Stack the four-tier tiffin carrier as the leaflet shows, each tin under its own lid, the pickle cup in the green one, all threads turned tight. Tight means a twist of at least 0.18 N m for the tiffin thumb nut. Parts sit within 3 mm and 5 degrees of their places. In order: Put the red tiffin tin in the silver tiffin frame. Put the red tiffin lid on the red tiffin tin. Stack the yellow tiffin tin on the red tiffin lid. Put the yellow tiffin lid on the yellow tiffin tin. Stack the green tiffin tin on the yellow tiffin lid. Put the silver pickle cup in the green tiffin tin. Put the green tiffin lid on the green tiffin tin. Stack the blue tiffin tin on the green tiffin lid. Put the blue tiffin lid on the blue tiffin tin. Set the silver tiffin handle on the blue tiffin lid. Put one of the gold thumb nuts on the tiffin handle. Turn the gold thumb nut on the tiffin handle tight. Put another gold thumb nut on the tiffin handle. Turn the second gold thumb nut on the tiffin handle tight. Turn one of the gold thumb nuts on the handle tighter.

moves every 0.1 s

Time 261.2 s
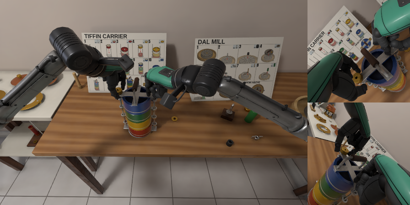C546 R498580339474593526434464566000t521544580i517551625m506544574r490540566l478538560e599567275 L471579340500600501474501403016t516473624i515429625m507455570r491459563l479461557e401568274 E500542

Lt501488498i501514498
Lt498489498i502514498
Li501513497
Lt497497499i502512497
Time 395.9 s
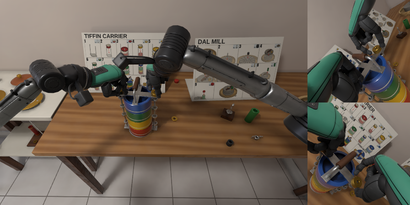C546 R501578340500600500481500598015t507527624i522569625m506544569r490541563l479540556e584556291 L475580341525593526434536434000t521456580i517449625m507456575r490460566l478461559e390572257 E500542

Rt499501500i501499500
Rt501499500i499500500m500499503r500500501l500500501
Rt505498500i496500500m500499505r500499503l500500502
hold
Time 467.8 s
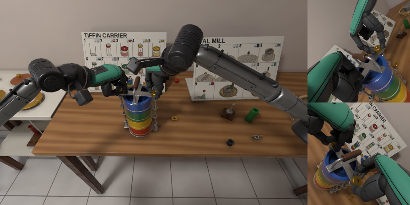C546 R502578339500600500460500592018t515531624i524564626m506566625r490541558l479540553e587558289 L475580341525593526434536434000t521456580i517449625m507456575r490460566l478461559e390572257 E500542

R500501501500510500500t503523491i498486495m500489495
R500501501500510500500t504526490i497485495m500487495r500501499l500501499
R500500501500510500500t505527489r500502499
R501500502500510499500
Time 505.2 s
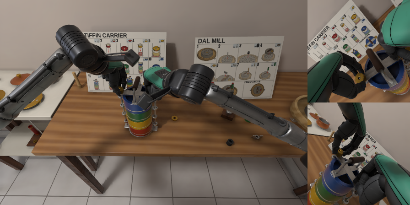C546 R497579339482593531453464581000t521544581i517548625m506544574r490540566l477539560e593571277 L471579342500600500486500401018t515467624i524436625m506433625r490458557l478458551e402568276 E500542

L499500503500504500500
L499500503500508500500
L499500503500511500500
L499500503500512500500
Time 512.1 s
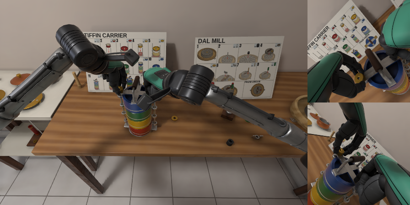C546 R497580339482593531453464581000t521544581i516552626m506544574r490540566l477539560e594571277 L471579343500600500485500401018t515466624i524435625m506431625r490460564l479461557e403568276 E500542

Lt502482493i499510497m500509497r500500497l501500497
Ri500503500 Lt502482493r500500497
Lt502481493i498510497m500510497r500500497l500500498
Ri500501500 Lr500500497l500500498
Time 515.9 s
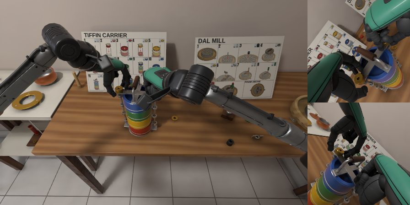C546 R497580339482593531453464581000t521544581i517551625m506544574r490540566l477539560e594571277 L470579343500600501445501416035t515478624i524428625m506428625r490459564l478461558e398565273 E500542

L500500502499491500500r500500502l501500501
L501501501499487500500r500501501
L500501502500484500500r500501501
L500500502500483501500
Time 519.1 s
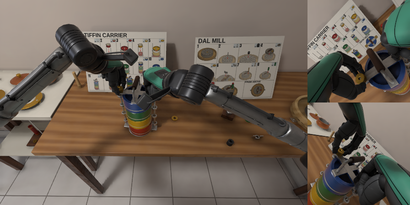C546 R497579339482593531453464581000t521544581i517550625m506544574r490540566l477539560e594571277 L470579343500600500485500401018t515469624i524437625m506435625r490460558l479460553e402567276 E500542

L501500499i498511497
Ri500499499 Lm500511495r500499499l500499499
Ri500500499 Lt502479492i497512496m500512495
Lt503476491i497514495m500514494r500499499l500499499
Lt503475490r500499499
Lr499498499
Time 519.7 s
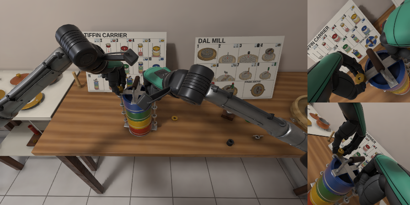C546 R497579339482593531453464581000t521544581i517550625m506544574r490540566l477539560e594571277 L470579343500600500485500401018t515469624i524437625m506435625r490458556l478458551e402567276 E500542

L501500500499504500500
Ri500501500 L501500500499508500500
L501500500500510500500
L501500500500510500500
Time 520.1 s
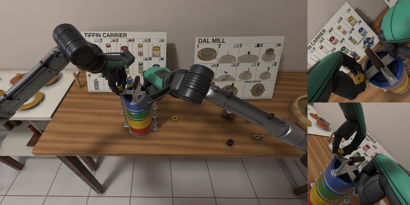C546 R497579339482593531453464581000t521544581i517550625m506544574r490540566l477539560e594571277 L470579343500600500478500402018t516469624i524437625m506435625r489457556l478458551e401567275 E500542

L501500500500510500500
L501500500500510500500
L502500500500511500500t500475490
L502501500499511500500
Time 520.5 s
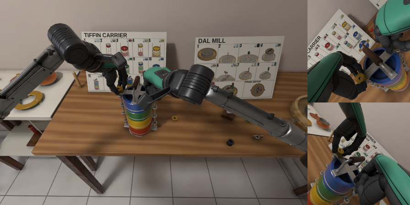C546 R497579339482593531453464581000t521544581i517550625m506544574r490540566l477539560e594571277 L470579343500600500463500407018t518469624i523436625m506436625r489457556l478458551e400566274 E500542

L502501500499508500500
Ri500502500 L502500500499506500500t497475490i498516494
L502500500500505499500
L501500501500499500500
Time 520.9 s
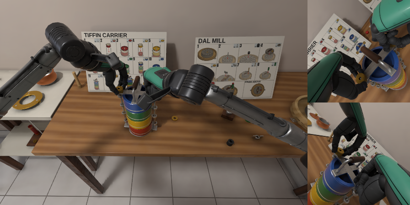C546 R497579339482593531453464581000t521544581i517550625m506544574r490540566l477539560e594571277 L470579343499600500455500410018t519469624i523435625m506437625r489457556l478458551e399566274 E500542

Lt495475490m500511495
Ri499502500
hold
hold
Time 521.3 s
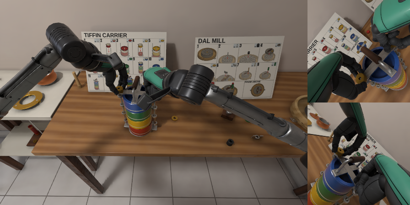C546 R497580339482593531453464581000t521544581i517551625m506544574r490540566l477539560e594571277 L470579344499600500458500409018t517469624i523436625m506437625r489457556l478458551e399566274 E500542

L500500501500503500500
L500500501500506500500
L501500501500508500500t495475490i499516495m500512495
L501500501499508500500
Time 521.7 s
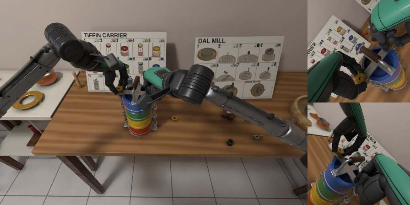C546 R497580339482593531453464581000t521544581i517551625m506544574r490540566l477539560e594571277 L470579344499600501452500412018t518469624i523435625m506437625r489457556l478458551e399566274 E500542

L501500501499508500500
L500501501500497500500t494475490i499517494
hold
hold
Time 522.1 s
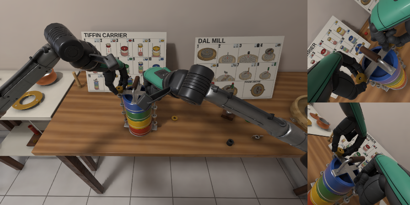C546 R497580339482593531453464581000t521544581i517551625m506544574r490540566l477539560e594571277 L470579344499600501453500412018t517469624i524435626m506437625r489457556l478458551e399566274 E500542

hold
Lt494475490i498516495
Lt496487496i499508498m500506498
Lt501500500i500499500m500501500
Lt500501500m500499500
Lt500501500i500498500m500499500
L500501502500501500500t499502500i500498500m500498500
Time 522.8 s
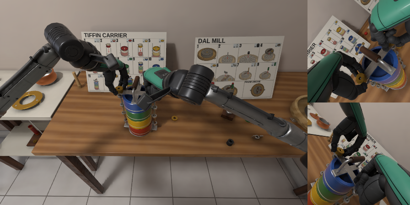C546 R497580339482593531453464581000t521544581i517551625m506544574r490540566l477539560e594571277 L470579344499600500452500412022t517471624i524434626m506435626r489457556l478458551e399566274 E500542

Ri499502500 Lt499502500i500497500m500497500
L500500501t499509500i500492500m500491500r500502504l500501503
L500500501t499509500r500501503
Lt499506500r500502507l501502506
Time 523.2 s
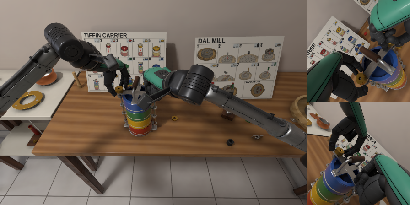C546 R497580339482593531453464581000t521544581i517551625m506544574r490540566l477539560e594571277 L470579344499600501452500412037t516479624i524427626m506427626r490458558l478459553e399566274 E500542

Lt499502500r500500504l501501503
Lr500500504l500500503
Lr500500502l500500502
R501506501 L500497502r500500502
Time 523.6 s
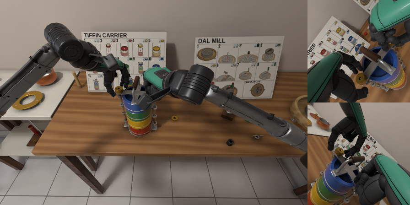C546 R497580339482593531453464581000t521544581i517551625m506544574r490540566l477539560e594571277 L470579344499600501452500412041t515481624i524425626m506425626r490459564l478460557e399566274 E500542

R501497501 L500492501l501500501
R503489497 L500483501r500500501l501500501
R508482488 L500472500r500501501
R513479478i500501500 L500468499l500501501
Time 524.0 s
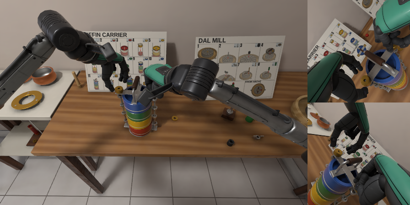C546 R499575336483594530453466581000t521544581i517549625m506544574r490540566l477539560e595569277 L470572343499600501452500412041t515481624i524425626m506425626r490459565l479460559e400563275 E500542

R517478471i500499500 L501472499r500501501
R516480471 L501482500
R513485478 L500492500
R508492487
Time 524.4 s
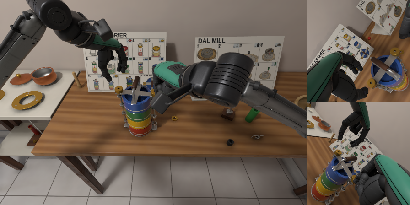C546 R504568326483594530453465581000t521544581i517548624m506544574r490540566l477539560e601566274 L470563344499600501452500412041t515481624i524425626m506425626r490460566l478461560e401560279 E500542

R503497495
hold
hold
hold
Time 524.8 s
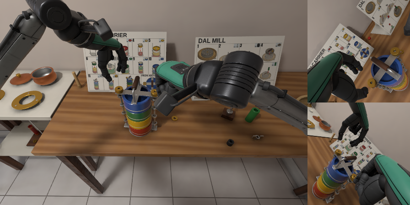C546 R506567324483594530453466581000t521544581i517548625m506544574r490540566l477539560e602565273 L470563343499600501452500412041t515481624i524425626m506425626r490460566l478461560e401560279 E500542

L497490496
L494480490
L490471482504500499500
L486468474508500498500
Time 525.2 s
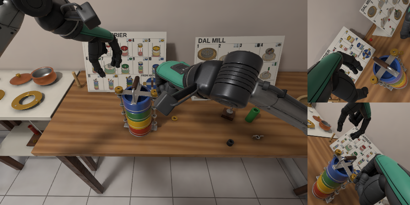C546 R506567324483594529453466581000t521544581i517548625m506544574r490540566l477539560e602565273 L467554338500600505452504412041t515481624i524425626m506425626r490460566l478461560e399558278 E500542

L483467470509500497500
L481470469508500497500
L474481472508499497500
L468494476509499496500
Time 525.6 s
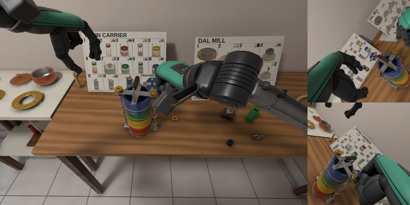C546 R506567324483594529453466581000t521544581i517548625m506544574r490540566l477539560e601565273 L457544326505598519453519414041t515481624i524425626m506425626r490460566l478461560e388555268 E500542

L469507483507500497500
L475515491505500499500e474496446
L480518496504500499500e486504456
L484516498504500499500
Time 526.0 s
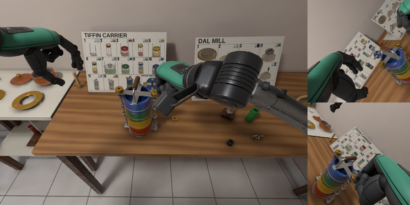C546 R506567324483594530453466581000t521544581i517548625m506544574r490540566l477539560e602565274 L447550323508596527453527416041t515481624i524425626m506425626r490460566l478461560e378556246 E500542

L487513499
L493507500
hold
hold
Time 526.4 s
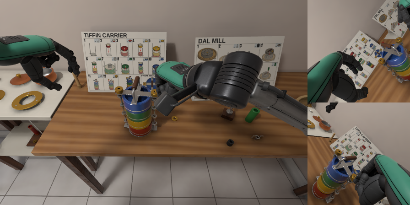C546 R506567324483594529453466581000t521544581i517548625m506544574r490540566l477539560e602565273 L445552323508596528454529416041t515481624i524425626m506425626r490460566l478461560e379560241 E500542

hold
hold
L499500499
hold
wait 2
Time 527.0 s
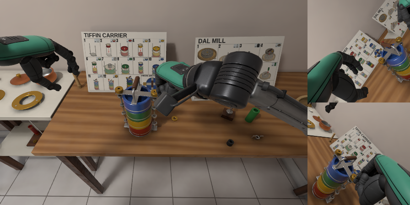C546 R506567324483594530453466581000t521544581i517548625m506544574r490540566l477539560e602565273 L445552322508596528454528416041t515481624i524425626m506425626r490460566l478461560e379561240 E500542

R509496502
R519491505500500499500
R530486509500501498500 L501499500501500500500
R537483512500501498500
